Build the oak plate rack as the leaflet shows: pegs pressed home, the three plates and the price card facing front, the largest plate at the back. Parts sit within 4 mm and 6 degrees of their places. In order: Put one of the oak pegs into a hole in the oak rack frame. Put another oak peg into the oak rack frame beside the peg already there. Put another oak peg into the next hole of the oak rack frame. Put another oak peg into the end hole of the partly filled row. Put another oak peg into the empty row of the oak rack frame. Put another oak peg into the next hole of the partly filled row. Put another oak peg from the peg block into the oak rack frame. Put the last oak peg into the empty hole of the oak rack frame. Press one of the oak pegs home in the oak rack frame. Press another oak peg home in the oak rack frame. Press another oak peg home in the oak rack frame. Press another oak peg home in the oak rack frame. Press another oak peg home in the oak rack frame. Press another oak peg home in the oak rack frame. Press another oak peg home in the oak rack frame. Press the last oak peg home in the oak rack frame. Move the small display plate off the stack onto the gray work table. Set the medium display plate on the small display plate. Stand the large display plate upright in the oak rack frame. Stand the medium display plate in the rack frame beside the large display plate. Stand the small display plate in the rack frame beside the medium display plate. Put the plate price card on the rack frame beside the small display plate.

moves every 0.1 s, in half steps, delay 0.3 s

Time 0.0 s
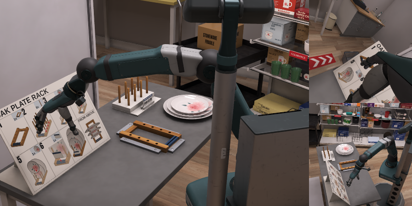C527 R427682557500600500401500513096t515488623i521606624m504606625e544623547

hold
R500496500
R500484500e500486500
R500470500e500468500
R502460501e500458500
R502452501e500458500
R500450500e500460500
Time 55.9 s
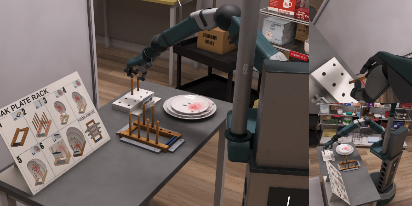C527 R481704715501598519414492550011t518528607i518566608m506543574e567619642

hold
hold
R502498501502500501500
hold
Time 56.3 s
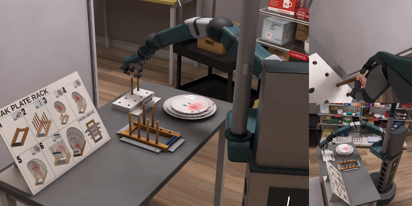C527 R478708725502598519415491552011t518528607i518566608m506543574e565627646

R500502500t500505500i500495500
R500514500
R500526500
R500526500i501495500
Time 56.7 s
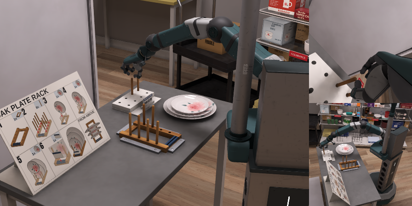C527 R478708725501598520415490552011t518528607i518566608m506543574e565627646

R500522500i501495500
R500512500t500501500i501495500
R500504500t500502500i500495500
R500502500t500503500i500495500
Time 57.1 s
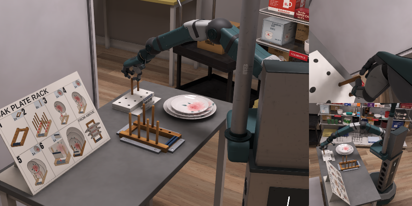C527 R478713725501598520415491552003t518533607i518560608m506543574e564629647

Rt500500499i500499499
Rt500502498i500498498m500500498
R500496500t501504497i501496497m500500497
R500478500
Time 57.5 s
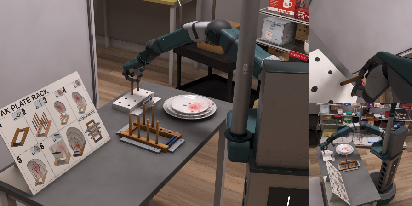C527 R478714725501598520415490552000t518534607i518556609m506543574e564630647

R501456498t501505498i501494498m500500497
R503440492t500505498m500500497
R508434481500498500500m500500497
R524444446500496500500t500506498i501495497m500500497
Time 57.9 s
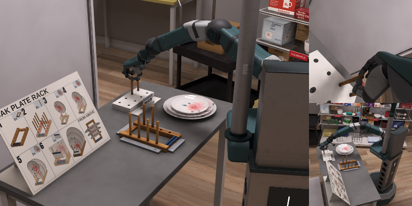C527 R478709725501598520415490552000t518535606i519555607m506543571e564627646

R538462410500494500500m500500497
R545474388500492500500
R548484383498490499500m500500497
R547490382498490499500
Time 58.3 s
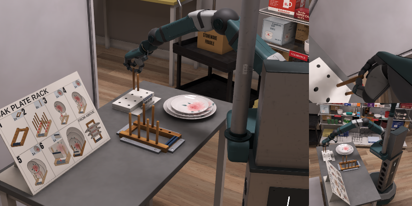C527 R483698714500598520414490550000t518535606i519555608m506544567e570613638

R548494381498488499500
R548500381499488497500m500501498
R548504381498486499500
R546508379498486499500
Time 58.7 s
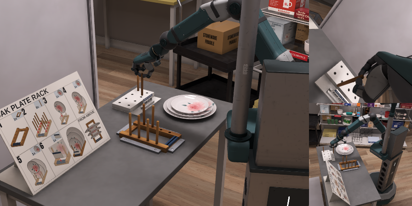C527 R493695688498598520410489543000t518535606i519555608m506544564e581597624

R545514381498486499500
R542518389498486499500
R538522403498486499500
R526528428498490499500
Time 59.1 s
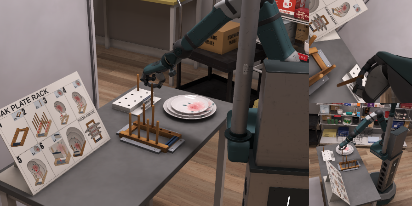C527 R504696663496598520406489533000t518535606i519555608m506545563e591589612

R513530456498492499500
R504520479
hold
R501500496498500499500
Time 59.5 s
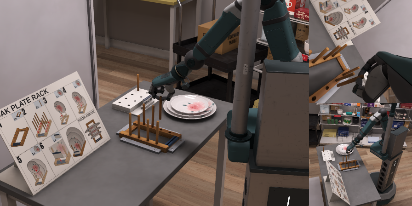C527 R510702647495598520404490525000t518535606i519555608m506545563e594587607

hold
hold
R500518500
R500536500
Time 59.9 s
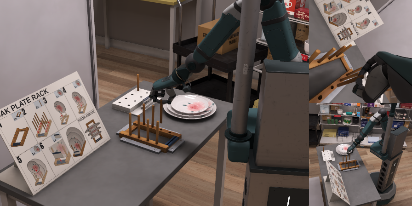C527 R510703646495598519404491525000t518535606i519555608m506545563e594587607

R500534500
R500524500
R501516498
R500514500
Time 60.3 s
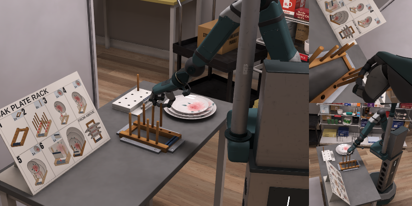C527 R510708646496598519404491525000t518535606i519555608m506545563e590588609

R500514500
R500516500
hold
R500506500
